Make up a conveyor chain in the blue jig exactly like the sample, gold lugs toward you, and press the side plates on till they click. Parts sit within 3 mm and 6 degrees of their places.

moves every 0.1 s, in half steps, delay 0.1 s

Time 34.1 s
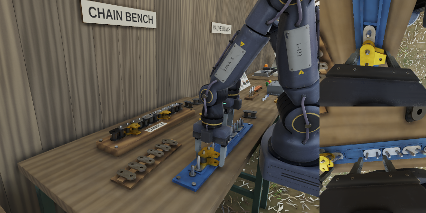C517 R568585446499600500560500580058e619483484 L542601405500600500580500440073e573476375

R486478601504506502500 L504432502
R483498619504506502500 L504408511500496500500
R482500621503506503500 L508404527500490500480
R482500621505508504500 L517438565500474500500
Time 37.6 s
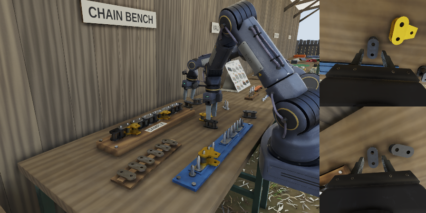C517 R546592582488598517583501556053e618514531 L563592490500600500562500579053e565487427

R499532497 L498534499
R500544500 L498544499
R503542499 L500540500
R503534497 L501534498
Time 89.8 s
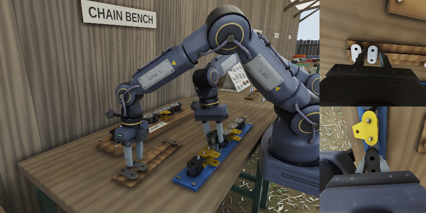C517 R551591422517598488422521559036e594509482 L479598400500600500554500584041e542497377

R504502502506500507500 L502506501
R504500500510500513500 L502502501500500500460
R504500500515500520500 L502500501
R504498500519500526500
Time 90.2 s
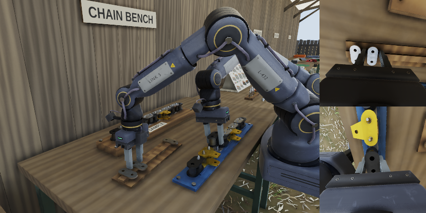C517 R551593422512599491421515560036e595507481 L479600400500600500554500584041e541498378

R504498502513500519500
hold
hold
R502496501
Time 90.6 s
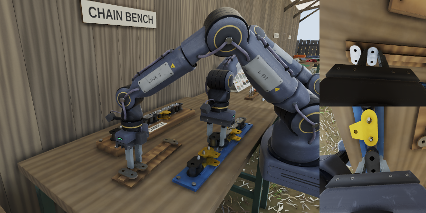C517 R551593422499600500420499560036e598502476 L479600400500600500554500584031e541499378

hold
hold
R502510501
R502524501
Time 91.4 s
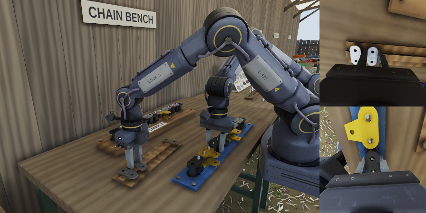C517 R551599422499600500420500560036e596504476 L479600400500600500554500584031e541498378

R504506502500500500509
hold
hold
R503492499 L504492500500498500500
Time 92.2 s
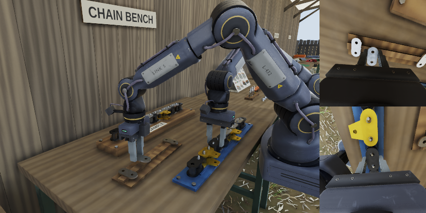C517 R551591422500600500420500560036e598502476 L483592400500600500539500592031e545494378

R552446566e546456560 L590460494500428500500
R569478592e552460575 L595474494500426500500
R569502592 L595488494501424498500
R564516583 L593496493501426498500
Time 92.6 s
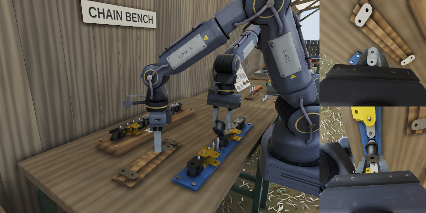C517 R560581434497600497420499560036e608492488 L501584398499600500487499599031e561482376

R552530565 L593498493501428498500
R534536541 L595496494500430500500
R510522511 L587498490498438499500
R508518508 L578502491499448497500
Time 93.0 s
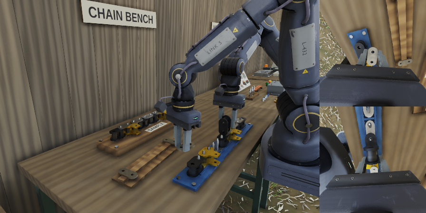C517 R568585444498600499420499560036e615489496 L521584397499600501439499579031e575476373

L561510496501460498500
R508518506502500496500 L542518499500472500500
L520512500500486500500
hold
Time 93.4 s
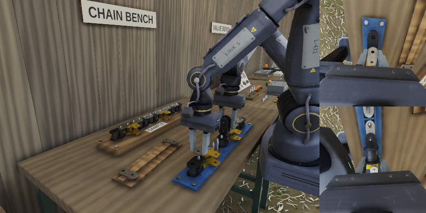C517 R568585444498600499420500560036e615489496 L532587396500600500421500561031e583474371

L502498501
R508518506
R508516506 L502500501
R508500506 L501506503
R508482506 L501512503499500502500
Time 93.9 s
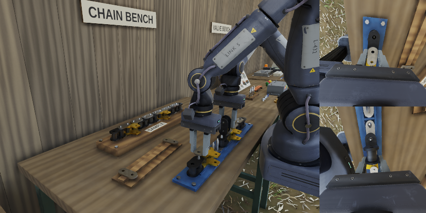C517 R568585444499600499420500560036e615489496 L532588396500600501420500560031e582474371

R507456505 L503514503
R505438509505498498500 L505512502
R492442527512496497500 L504510500
R479460557524494491500 L502510501500500500510
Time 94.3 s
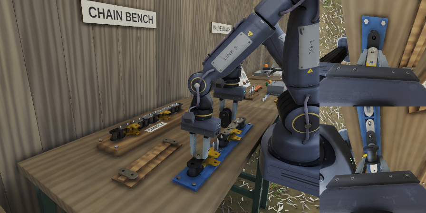C517 R568577445500600501420500560036e618486496 L532591396499600500420499560031e580475372

R466478592540490483500 L502506501
R459492613553486475500
R454496624561484470500
R455500622564484469500
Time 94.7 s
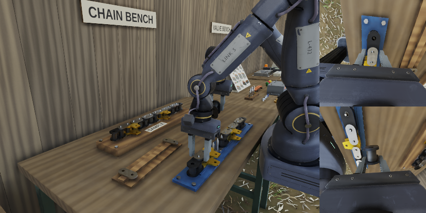C517 R562572463511596527416495553036e613489492 L532592396499600500420500560041e579475372

R460516616562486468500 L503498499
R465534605558488467500 L503496499
R473550576548490471500e437574450 L502488501
R484558547538492478500e448570449 L502478501
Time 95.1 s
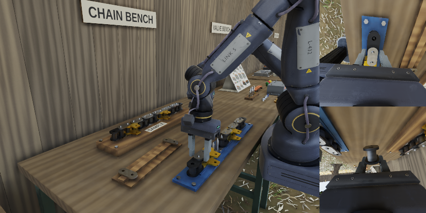C517 R552577489529566569409496542036e599501482 L532592396499600500420500560041e579475372

R493556525526494485500e461558459 L504472500
R499546513517496490500e474544465 L504474500
R502524505509498495500e488522477 L502484501
L502494501
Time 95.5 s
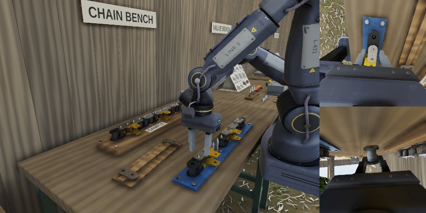C517 R550588494533549581408499538036e590513474 L532587396499600500420499560041e583474371

hold
L504498502
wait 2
R503510499
R503522499
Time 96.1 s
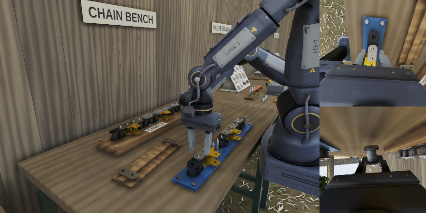C517 R550588494533549581407499538036e590514472 L532587396499600500420499560041e583474371

R502524501
R502518501500500500507
R502510501
R503504499
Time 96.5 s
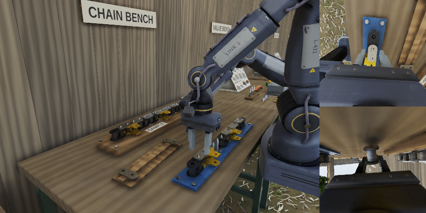C517 R550593494533549581407499538036e588517472 L532587396499600500420500560041e583474371

R502504495
R500506491
R499510488
R499512488
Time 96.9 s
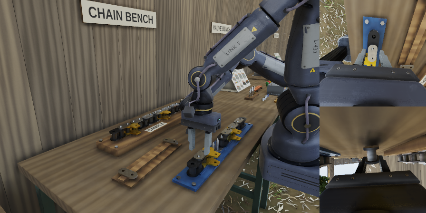C517 R550594493533548581407499538036e588518471 L532587396499600500420499560041e583474371

R498512490
R501512494497500501516
hold
hold
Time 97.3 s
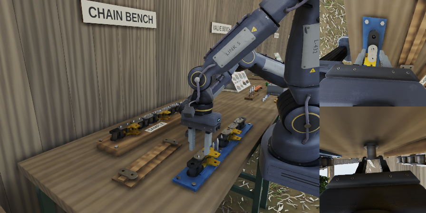C517 R549596491533549581407499538036e587521469 L532587396499600500420499560041e583474371

hold
R502500501
hold
hold
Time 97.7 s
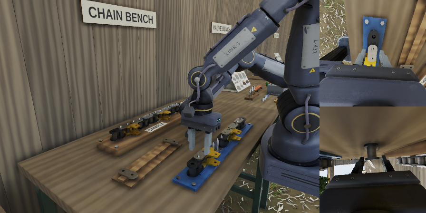C517 R549597491533549581407499538052e587521470 L532587396499600500420499560041e583474371

hold
R503488499489500506500
R502478496474500510500
R500480496458500516500
R500488491447498520500
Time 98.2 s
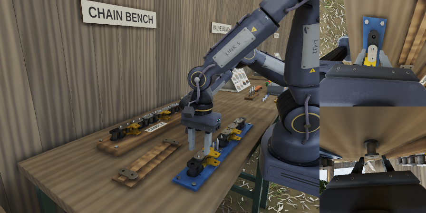C517 R549595490531558576407499538052e589516473 L532587396499600500420499560041e583474371

R498488490441500524500
R499488488439500525500
R498488490439500524500
R500488491445500522500
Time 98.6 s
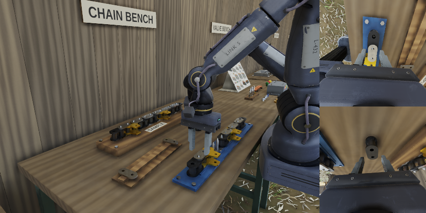C517 R548592488518587545407499538052e599503491 L532587396499600500420500560041e583474371

R500494496453500518500e551488583
R503500499460500515500
R503506499468500512500
R503506499475500511500
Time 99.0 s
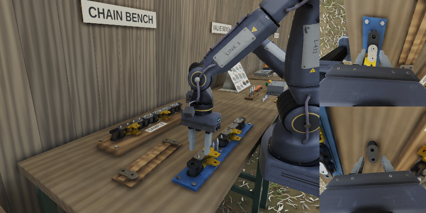C517 R547591487505599512407500537052e610499508 L532587396499600500420500560041e583474371

R503504499487500505500
R502500501495500502500
hold
hold
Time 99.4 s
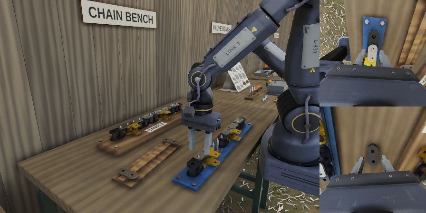C517 R547592487500600500407500537052e613500513 L532587396499600500420499560041e583474371

R504518502 L473488497500518500500
R502536501 L442478492500536500500
R502544501 L412482487498554499500
R502542501 L397492485498566499500
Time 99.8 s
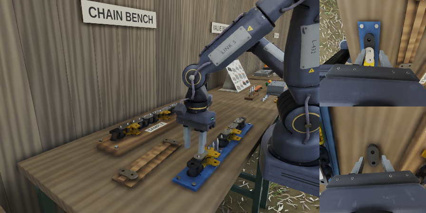C517 R547596487500600500407500538052e612501514 L526584395499600500429499570041e581475372

R502536501500500500500 L391498485500574500500e421530511
R503526499500500500460 L396500487500576500500e426534505
R503512499500500500460 L401498487499576502500
R504506500500500500460 L401498487499578502500
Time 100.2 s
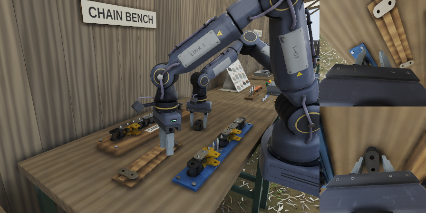C517 R547604487500600500407500538052e609505514 L503584392500600500471500596041e565480374

L401504487500576500500
R502500501500500500460 L401514487500574500500
R502498501500500500464 L417528490501562503500
L434542491501552503500
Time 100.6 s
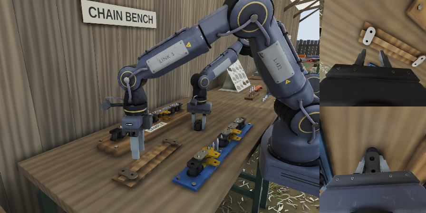C517 R547605487500600500407500538036e609505514 L482585390501600500526500597041e550491375

L463546495499536502500
R503494499 L483542499499524502500
R503464493498502499500 L496524500499512502500
R505432478497506497500
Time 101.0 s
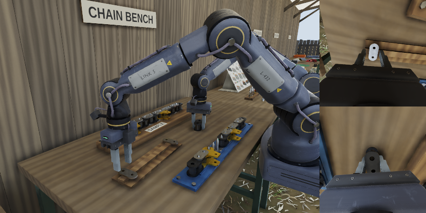C517 R547605487500600500407500538036e609505514 L472595388500600500553500585041e541500375

R506416448496508494500
R508418418494510493500
R508436392495514491500
R509460380493516490500
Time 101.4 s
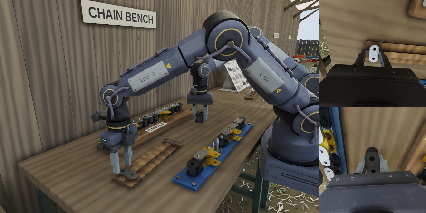C517 R548590477504600497410505542036e611499509 L472596388500600500554500584041e540501375

R509482375493514490500
R509492375493514490500e460516441
R511496376496514489500e459520438
R510496378495512491500
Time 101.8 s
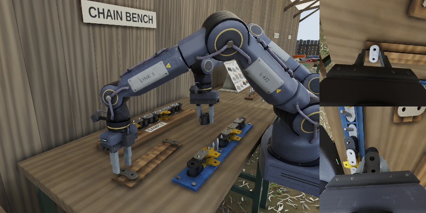C517 R549584451511599492416513552036e604499496 L471596388500600500554500584041e540501375

R511496391494510493500
R508500412496508494500
R506510437497506497500 L504498502
R504518460
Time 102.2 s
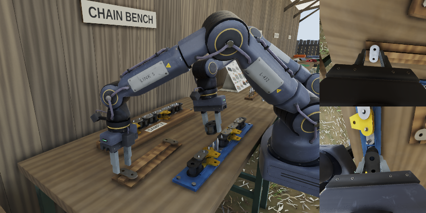C517 R551584427516598489421520558036e598502483 L472596388500600500554500584041e540501375

R504512482498502499500
R502502495
hold
hold
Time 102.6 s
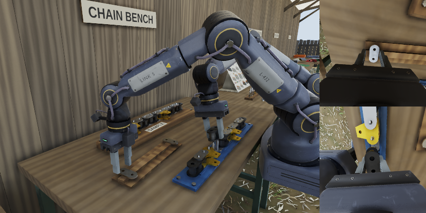C517 R551587422517598487422521559036e596505480 L472596388500600500554500584041e540500375

R503508503 L505506504500502500500
R503518503502498501500 L508514508
R504522502 L508518508
R503516499 L503514503502500501500
R504510502 L502510501
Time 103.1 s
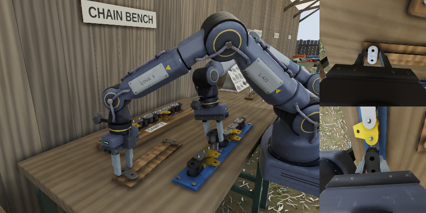C517 R551591422517598488422521559036e595506479 L472599389500600500555500584041e540501375

R505504504 L503504499500500500460
R505502502504500506500
R504500500510500513500
R504500500516500522500
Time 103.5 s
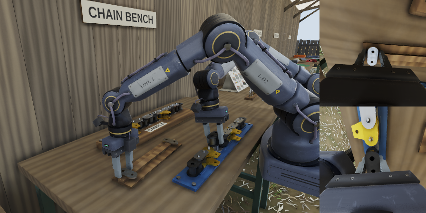C517 R551593422515598489421519559036e595506479 L472600389500600500555500584041e539502375

R504500502519500526500
R504498502514500517500
hold
R504496502
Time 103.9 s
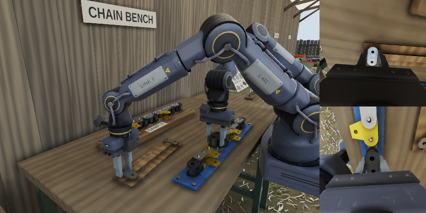C517 R551593422500600500420500560036e599500474 L472600389500600500555500584031e539502375

hold
hold
hold
R504510502
R504524502
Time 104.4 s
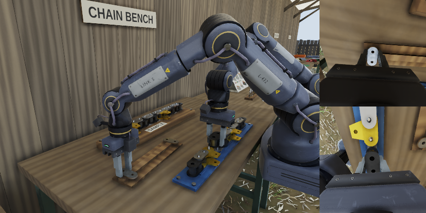C517 R551593422500600501420500560036e599500473 L472600389500600500555500584031e539502375

R504530502
R504526502
R504520502
R504514502500500500510
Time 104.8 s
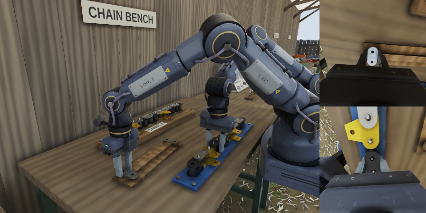C517 R551600422500600500420500560036e598502473 L472600389500600500555500584031e539502375

R504506502500500500509
hold
hold
R502492501 L504494502500498500500
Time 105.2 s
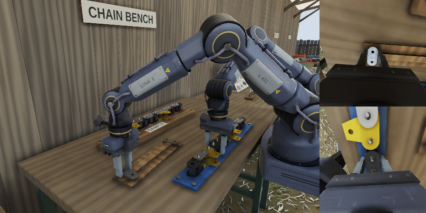C517 R552601422500600500420500560045e597503472 L472600389500600500555500584031e539502375

R502466501 L509468504500488500500
R504434502 L523438508500476500500
R512414512 L554426515500462500500
R526416529500500500468 L584434524500448500500
